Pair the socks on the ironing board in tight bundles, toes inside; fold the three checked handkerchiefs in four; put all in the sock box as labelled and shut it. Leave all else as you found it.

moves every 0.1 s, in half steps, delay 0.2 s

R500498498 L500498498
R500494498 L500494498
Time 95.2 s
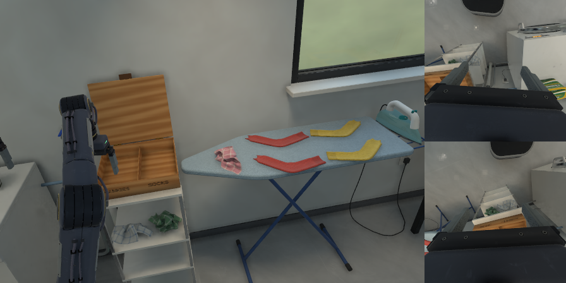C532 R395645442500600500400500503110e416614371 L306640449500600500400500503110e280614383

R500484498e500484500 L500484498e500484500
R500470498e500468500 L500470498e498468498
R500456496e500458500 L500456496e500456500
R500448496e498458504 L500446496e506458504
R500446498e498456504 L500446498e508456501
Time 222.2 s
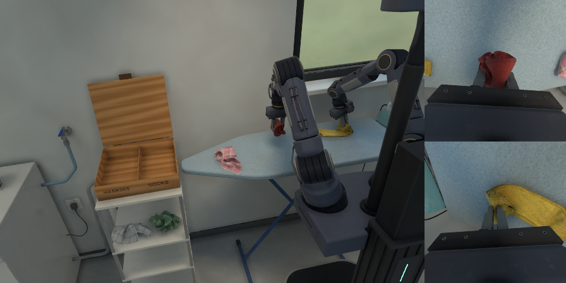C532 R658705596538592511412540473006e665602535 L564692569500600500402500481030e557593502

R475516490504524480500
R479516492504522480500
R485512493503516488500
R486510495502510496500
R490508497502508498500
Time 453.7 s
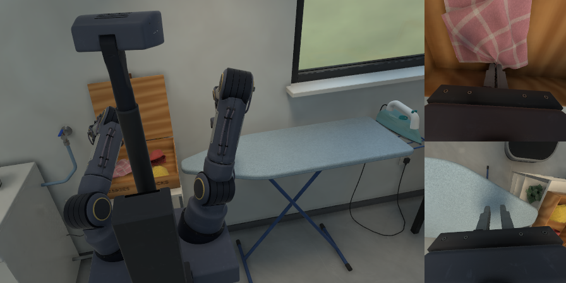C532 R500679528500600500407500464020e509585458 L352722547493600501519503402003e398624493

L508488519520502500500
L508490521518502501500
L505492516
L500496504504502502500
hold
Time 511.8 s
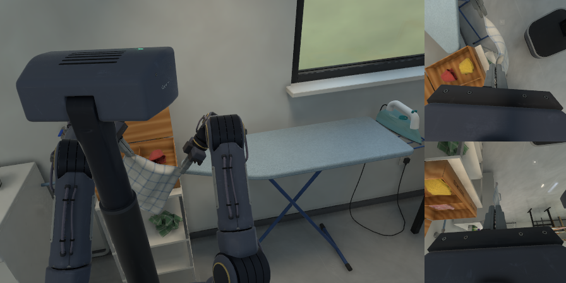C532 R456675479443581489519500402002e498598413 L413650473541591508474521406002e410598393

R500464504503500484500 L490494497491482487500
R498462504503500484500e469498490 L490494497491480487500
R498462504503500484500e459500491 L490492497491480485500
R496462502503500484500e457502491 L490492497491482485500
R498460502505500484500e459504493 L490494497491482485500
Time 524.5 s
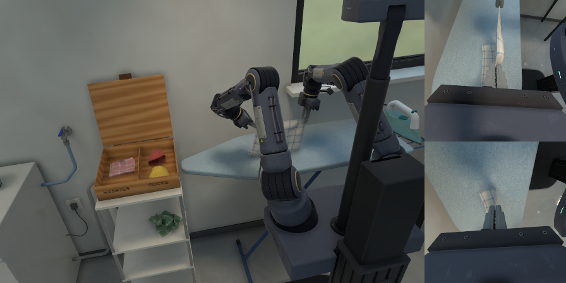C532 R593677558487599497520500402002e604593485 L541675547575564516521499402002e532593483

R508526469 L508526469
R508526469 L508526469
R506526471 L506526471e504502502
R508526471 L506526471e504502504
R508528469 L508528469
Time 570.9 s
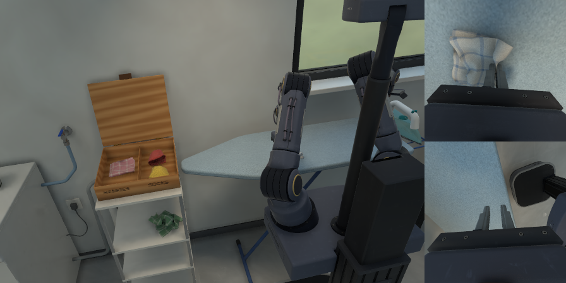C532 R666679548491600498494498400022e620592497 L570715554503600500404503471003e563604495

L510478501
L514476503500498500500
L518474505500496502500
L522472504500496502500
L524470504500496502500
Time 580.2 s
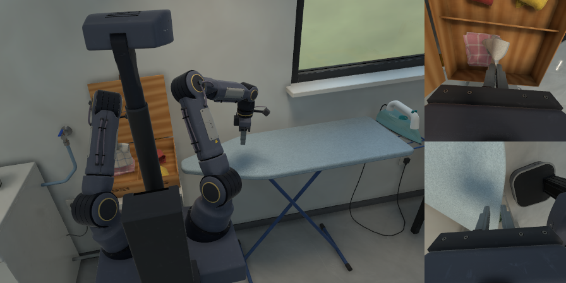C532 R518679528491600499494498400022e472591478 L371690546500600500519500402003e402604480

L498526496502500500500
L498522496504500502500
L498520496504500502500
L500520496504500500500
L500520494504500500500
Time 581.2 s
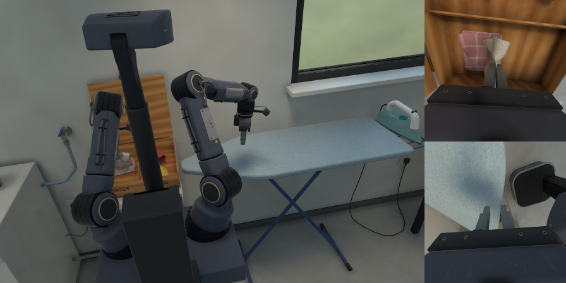C532 R518679528491600499494498400022e472591478 L371702544499600507519507402003e402603478

L507516467508500501500
L506516469506500502500
L504516474
L504518478502500500500
L504518478
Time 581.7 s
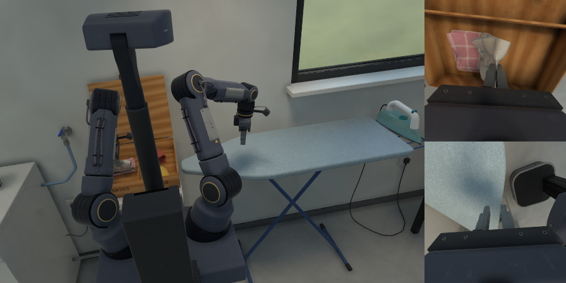C532 R518679528491600499494498400022e472592478 L372707535497599514518514403003e403599474

L504518478502500500500
L504516478
L504516480504500502500
L502518480
L504520480
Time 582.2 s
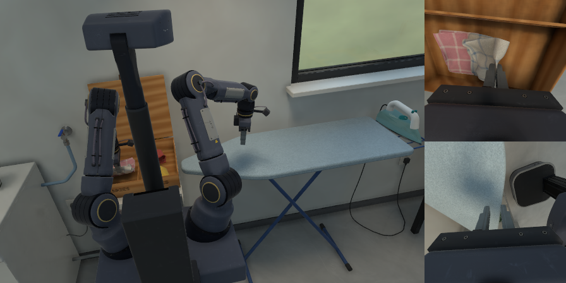C532 R518679528491600499494498400022e472592478 L373712530497599516518516403003e402598473

L504520480
L502520480
L502520478
L504520480
L503516484
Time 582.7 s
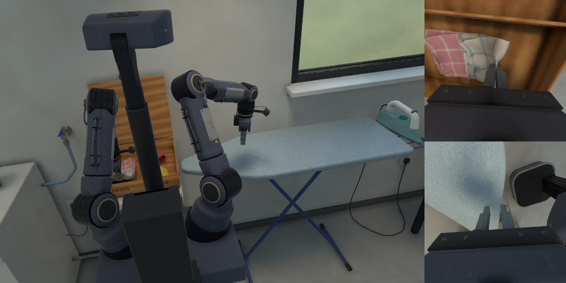C532 R518679528491600499494498400022e472592478 L374717526496599517518517403003e401598473

L503514486
L503512488
L501510490
L499506492
L502504494
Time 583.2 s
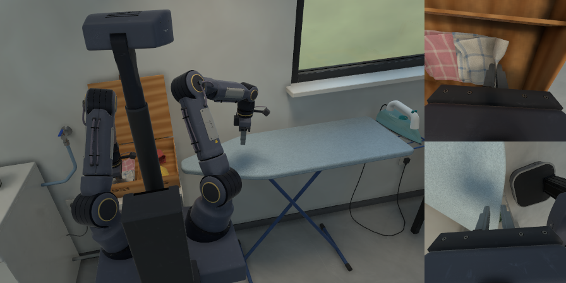C532 R518679528491600499494498400022e472592478 L375722521496599517518517403003e399599474

hold
hold
hold
L500498494498500498500
L501500490
L501500490496500498500
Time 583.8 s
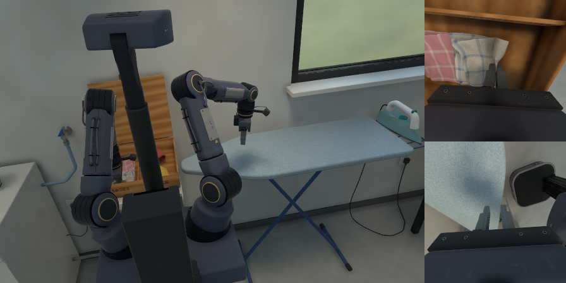C532 R518679528491600499494498400022e472592478 L375723521496599517518517403003e399599474

L501500490496500498519
L501498492496500498500
L501498490496500498500
L501498490496500498500
L501500490496500500500
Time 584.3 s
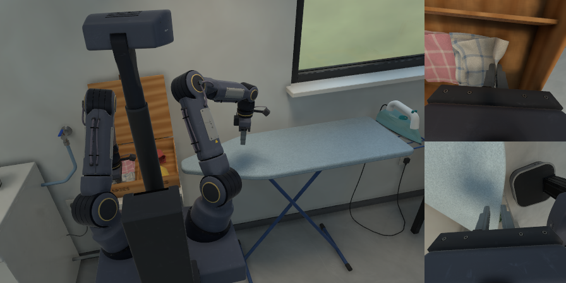C532 R518679528491600499494498400022e472592478 L376723519498599513518513403003e399599474

L501498492496500500500
L501498492496500498500
L502498494496500498500
L500498496496500498500
hold
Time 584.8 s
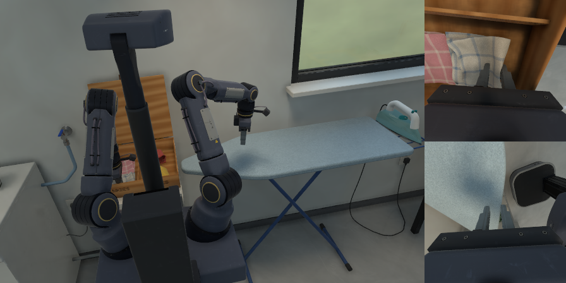C532 R518679528491600499494498400022e472592478 L376723517499600509518509402022e400599475

L500498498498500500500
L502500494496500500500
L503500490496500500500e512506505
L503500486494500498500e512504503
L503498482494500498500
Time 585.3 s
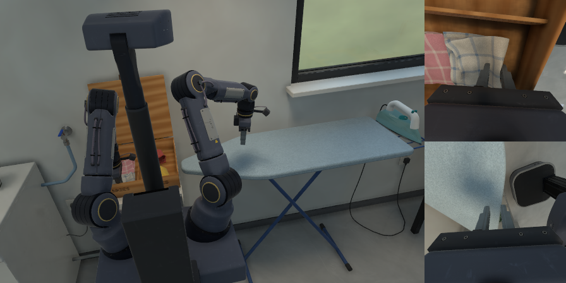C532 R518679528491600499494498400022e472592478 L376723516499600506518506402022e401600475

L503498484494500498500
L503498486494500498500
L501496492
L500490496
L500482498
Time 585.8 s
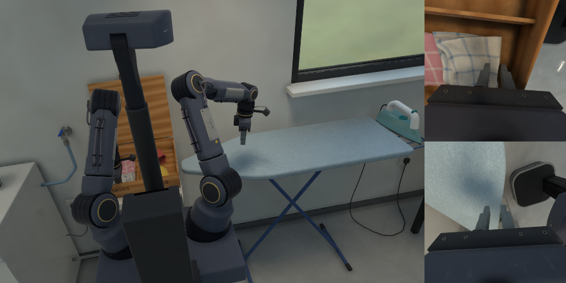C532 R518679528491600499494498400022e472592478 L377723512500600500518500402022e403600475

L500474498
L500470498
L500466500
L500462502502500500500
L501458508
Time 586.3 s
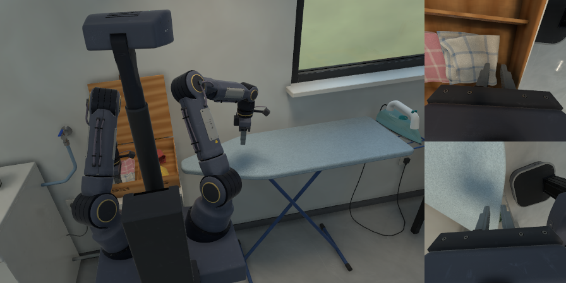C532 R518679528491600499494498400022e472592478 L377717512500600500518500402022e404597471

L499452516502500502500
L502446524504500502500
L502438532
L502440532502498500500
L502460520
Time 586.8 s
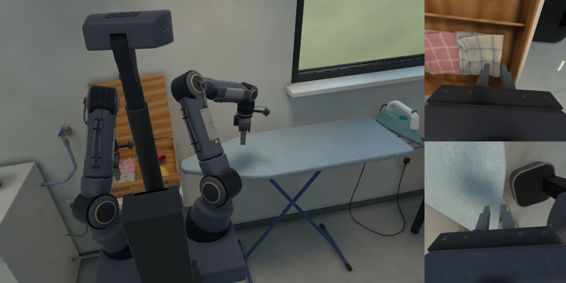C532 R518679528491600499494498400022e472592478 L377705517500600503518503402022e406592464

hold
hold
hold
B497499500
B489497500
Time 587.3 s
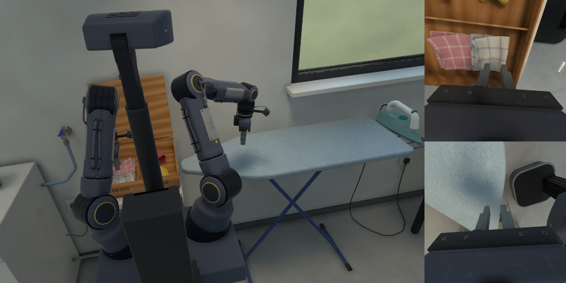C532 R518679528491600499494498400022e472592478 L378698521500600503519503402022e406592463

B478493501
B466490501
B456487501
B447484502
L502498498 B442482502
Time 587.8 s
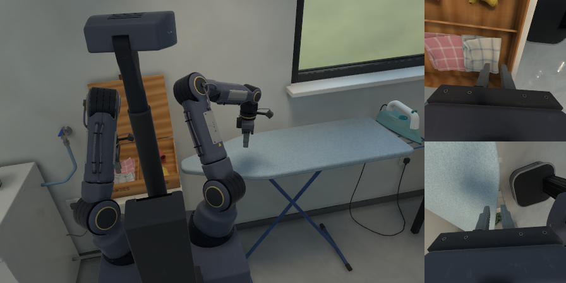C532 R523679519491600498494498400022e479591464 L383698510500600503519503402022e412591449

B439481502
B437480502
B439481502
B442482502
B448484502
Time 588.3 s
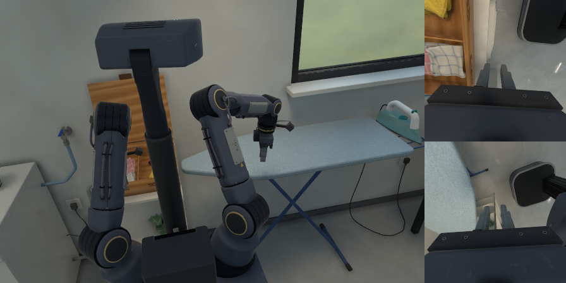C532 R537679492491600499494498400022e491592441 L396698483500600503520503402022e425592426

B457487501
B465490501
B477493501
B489496500
hold
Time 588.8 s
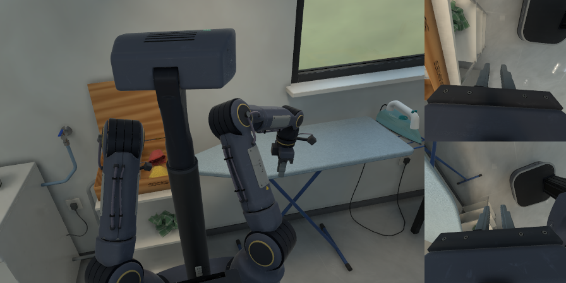C532 R549679469491600499495498400022e503592418 L409698459500600503521503402022e437592402

hold
hold
hold
hold
hold
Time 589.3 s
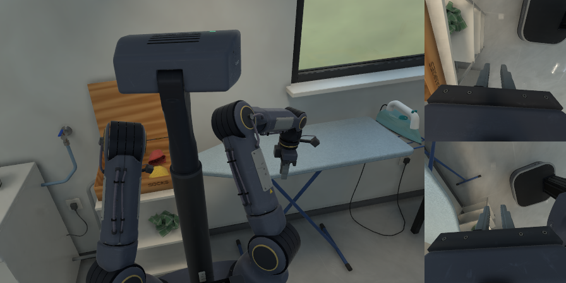C532 R550679467491600498495498400022e505592416 L410698457500600503521503402022e439592400

hold
R500500498 L500500498
R500504498 L500504498
R500512498e500514502 L500512498e500516502
R500520498e500526500 L500522498e500526500
R500528496e500534498 L500530498e500534498
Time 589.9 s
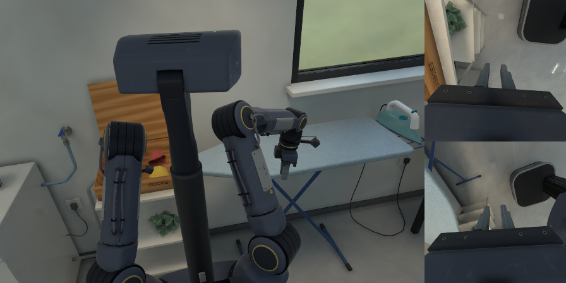C532 R550681467491600499495498400022e505593416 L410699457500600503521503402022e439593400

R500536498e500538500 L500534498e500538500
R500544498e500542504 L500542498e500542502
R500548498e498544506 L500550498e500544506
R500550498e498544506 L500550498e499546508
R500546498e500544502 L500546496e500544504
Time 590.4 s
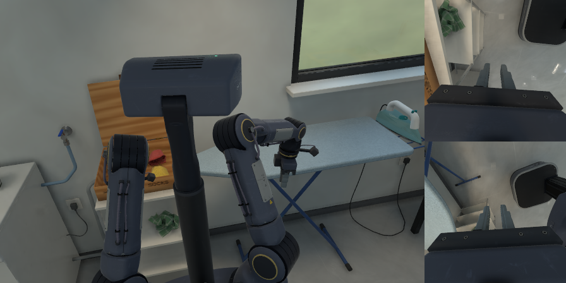C532 R551691467491600499495498400022e505603416 L410710457500600503520503402022e439603400

R500538498e500542500 L500540498e500542500
R500536498e500542500 L500538498e500542500
R500540498e498544502 L498540498e500544502
R498542498e500544502 L498542498e500544502
R500542498e500544500 L500542498e500544500
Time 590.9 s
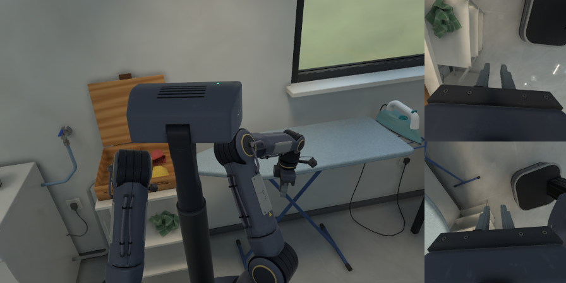C532 R551703467491600499495498400022e505614416 L410722457500600503521503402022e439614401

R500540498e500544500 L500540498e500544500
R500542498e500544502 L500542498e500544502
R500540498e498542502 L500542498e500542502
R500540498e500542502 L500540498e500542502
R500538498e500542500 L500538498e500542500
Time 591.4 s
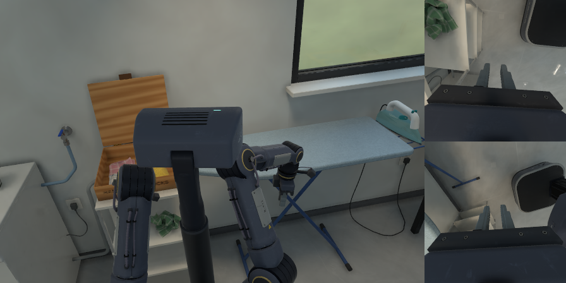C532 R550715467491600498495498400022e505626416 L410733457500600503521503402022e439626401

R500540498e500542500 L500540498e500542502
R500540498e500542502 L500540498e500542502
R500540498e500542502 L500540498e500542502
R500538498e498542500 L500538498e500542500
R500540498e498542500 L500540498e500542500
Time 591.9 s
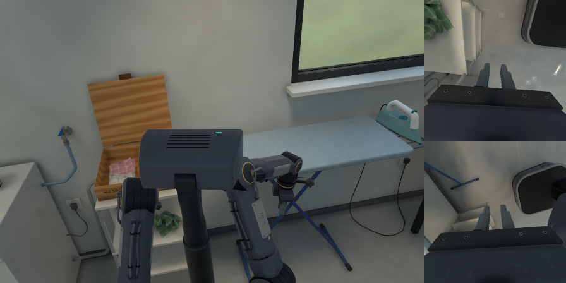C532 R550726467491600498495498400022e505637416 L410744457500600503521503402022e439637401

R498542498e500544502 L500542498e500544502
R500540498e500542502 L500542498e500544502
R500540498e500542500 L500540498e500542502
R500540498e500542500 L500540498e500542502
R500538498e500542500 L500538498e500542500
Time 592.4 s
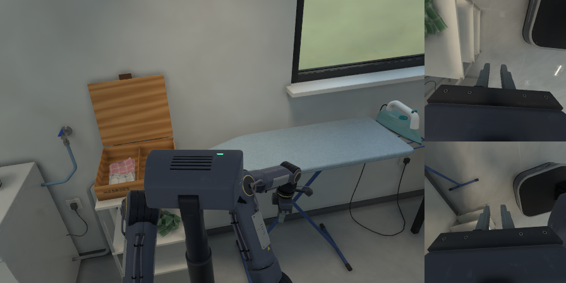C532 R550737467491600498495498400022e505648416 L410756457500600503521503402022e439648401

R500540498e500542502 L500540498e500542502
R500540498e500542502 L500540500e500542502
R500540498e498542502 L500540500e500542502
R500538498e498542500 L500540498e500542500
R500538498e500542500 L500538498e500542500
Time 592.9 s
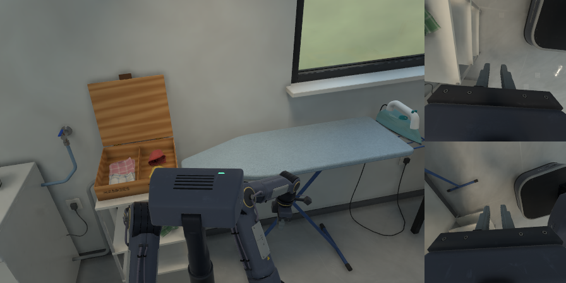C532 R550748467491600498495498400022e505659416 L410767457500600503521503402022e439659401

R500534498e500542498 L500534498e500542498
R500526498e500538496 L500526498e500536494
R500518498e500528498 L500518498e500526496
R500510500e500514500 L500508500e500514500
hold
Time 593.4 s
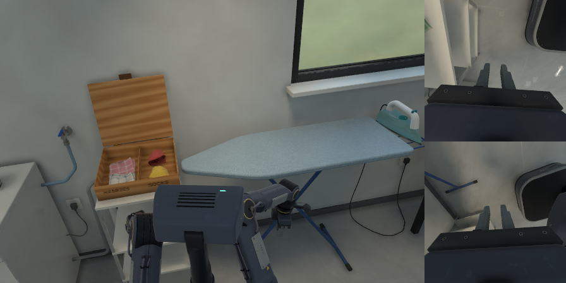C532 R550756467491600498495498400022e505669415 L410775457500600503521503402022e439669399

hold
hold
L501502508502514504510
L501504518507528508500
L502504522509534509500
L504504522509534509500
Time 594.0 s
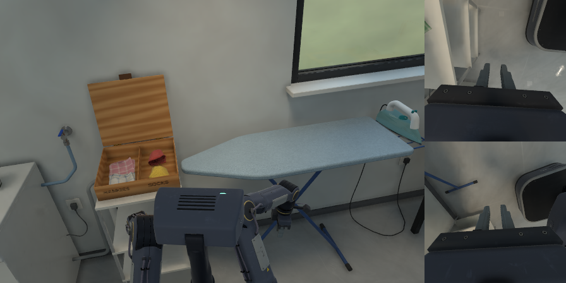C532 R550757467491600498495498400022e505669416 L410775458498600504514505401022e439669400

L504504522507534510500
L502504522507534510500
L502504522507534510500
L504504522509534509500
L504502522509534509500
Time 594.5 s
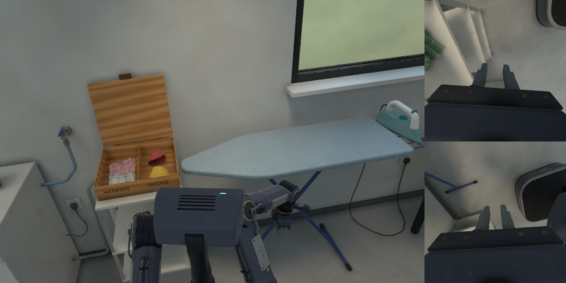C532 R550757467491600498495498400022e505669416 L411777465492599513481511402032e438670401

L504502522507534510500
L502504522507534510500
L502504522507534510500
L502502522509534509500
L504502522509534507500
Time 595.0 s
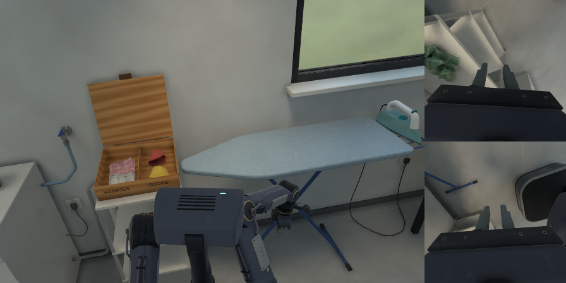C532 R550757467491600498495498400022e505669416 L412778471489597522451514414032e436670401

L504504522507534510500
L502504522507532510500
R500498498 L502504522509534509500
L502502522509534509500
L504502522507534510500
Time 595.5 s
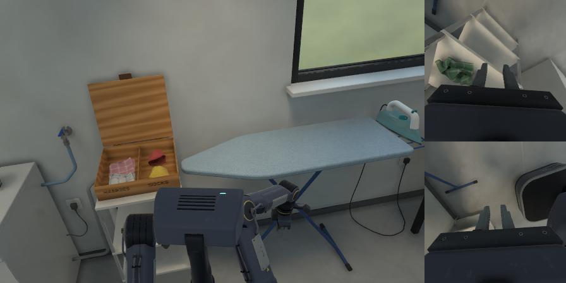C532 R551757467491600498495498400022e505669416 L412779477490594532425514435032e431670403

L504502522507534510500
L502504522509534507500
L502504522509534507500
L502502522507534510500
L504502522507534510500
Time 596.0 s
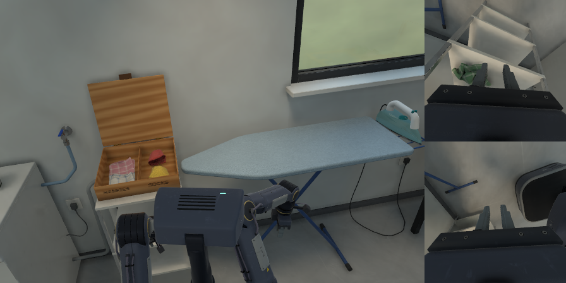C532 R550757467491600498495498400022e505669415 L413780484494591541408511463032e424672405

L504504522507534510500
L502504522509534509500
L504502522509534509500
L502502520507532508500
L503500512504520506500
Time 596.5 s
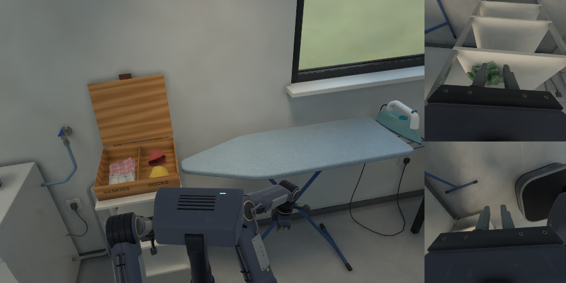C532 R550757467491600498495498400022e505669415 L414782490500588548400503494032e415674407

hold
L502498498
hold
L500500500500502498497
L501508510502512498500
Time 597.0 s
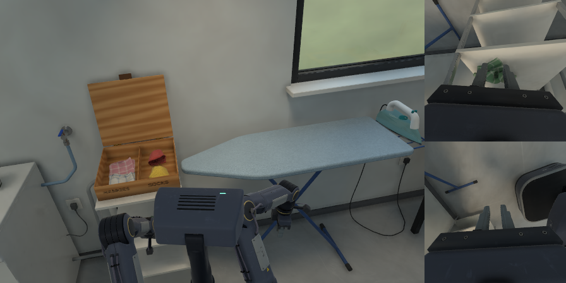C532 R550757467491600498495498400022e505669415 L414782492503586550400500506032e412675407

L500516522504522498500
L500520526506528498500
L498516528508528497500
L498516528508528497500
L500518528506530498500
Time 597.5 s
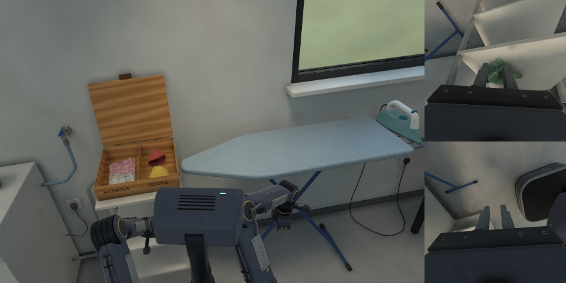C532 R550757467491600498495498400022e505669415 L414785496511585551402501520029e403680410

L500518526506530498500
L500516526508528495500
L500518526508528495500
L500518528506528498500
L500518528506528498500
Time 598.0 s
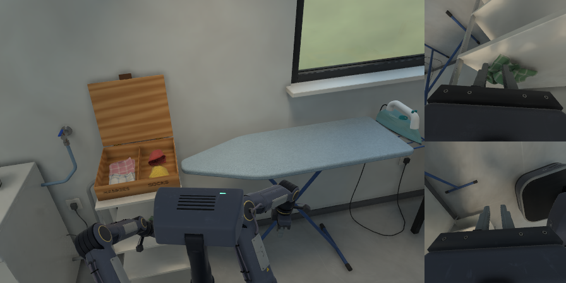C532 R550757467491600499495498400022e505669415 L414790504528581551412501547029e383697414

L502516524506526498500
L499510516504518498500
hold
hold
hold
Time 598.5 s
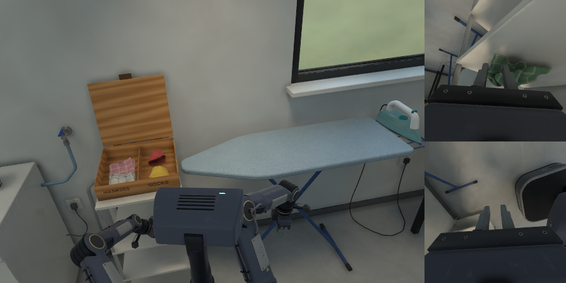C532 R550757467491600498495498400022e505669415 L414795510540579547423501564029e377708417

L502506502502500502500
L504512506502502502500
L504516506502504502500
L502514506502504502500
L502508504502504502500
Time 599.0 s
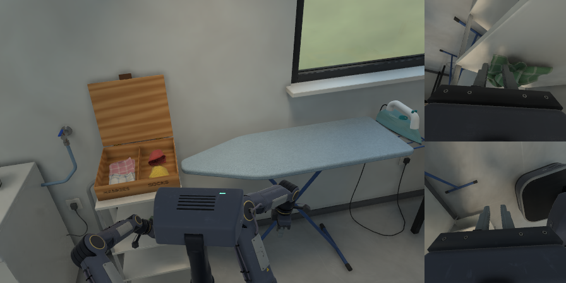C532 R550757467491600498495498400022e505669415 L415796511540579547424500565029e377709417

hold
hold
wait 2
L500500498
L500502498
L500506500
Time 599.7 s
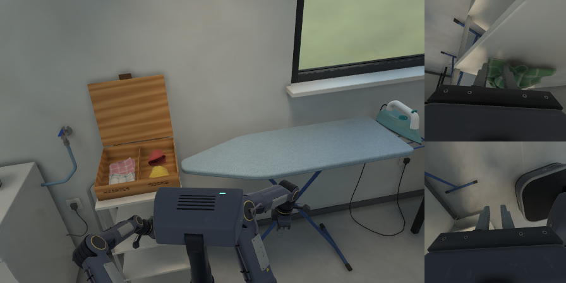C532 R550757467491600498495498400022e505669415 L415798512540579547426498567029e377712419

L500506500
L500506500
L500506498
L500506498
L500498498
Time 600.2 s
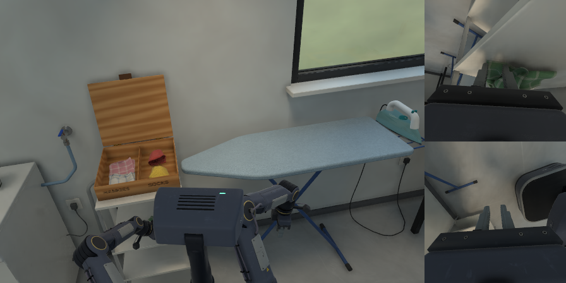C532 R550757467491600498495498400022e505669415 L415800512540578547426498567029e377713419

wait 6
L502500498
L502504498
L500506498
L500508498
hold
L500506498
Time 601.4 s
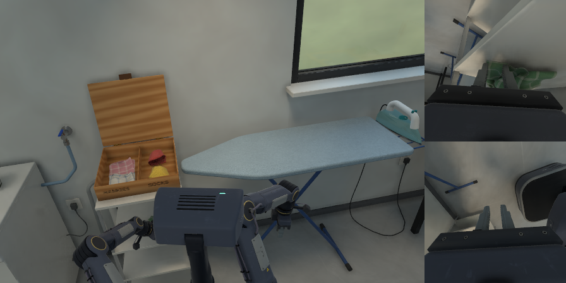C532 R550757467491600499495498400022e505669415 L415800512541578547426498567029e377713419

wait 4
L500506498498500500500
L500506498496500498500
hold
hold
hold
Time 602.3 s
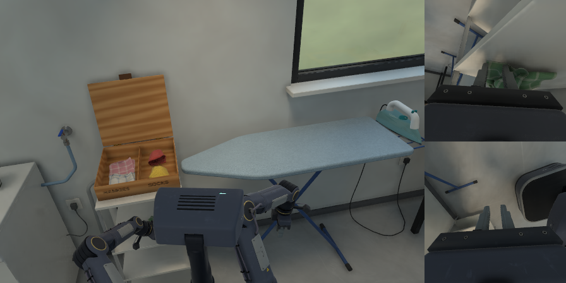C532 R550757467491600498495498400022e505669416 L415800512542578546426500567029e377714419

hold
hold
L502508498
hold
hold
L500508498498500500496
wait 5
L500508498
hold
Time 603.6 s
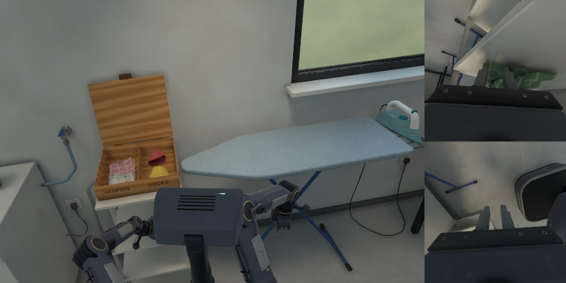C532 R550757467491600498495498400022e505669416 L415800512542578546426500567025e377714419

L500508498500500502497
hold
L498508498498500500496
L498508500
L498508500498500500497
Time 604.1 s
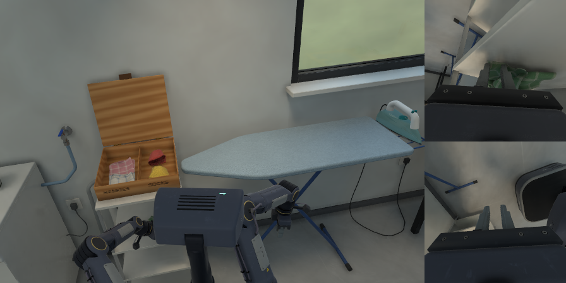C532 R550757467491600498495498400022e505669416 L415800513541578546426500567018e377714419

L498508500
L496508500500500502497
hold
L496508500498500500494
L496508500498500500494
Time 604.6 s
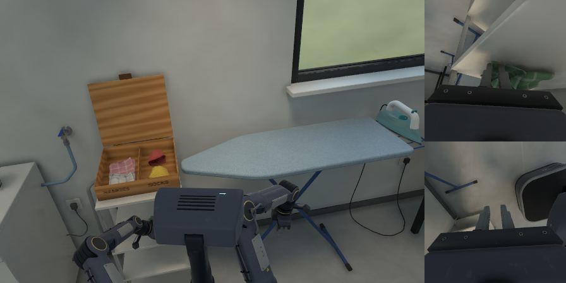C532 R550757467491600499495498400022e505669416 L414800513541578547425500567012e377714419

L496508500498502500495
L494508502
L494508502
hold
hold
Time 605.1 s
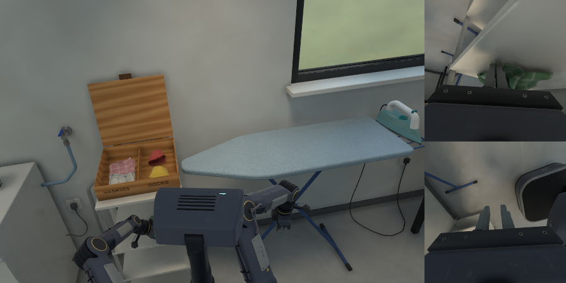C532 R550757467491600499495498400022e505669416 L413800514542578546426500567002e377715420

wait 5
L500504496500500502500
L499498492500500504500
L501492488500500504500
L505484484500498504500
L504478478500492502500
L502474472500486500500
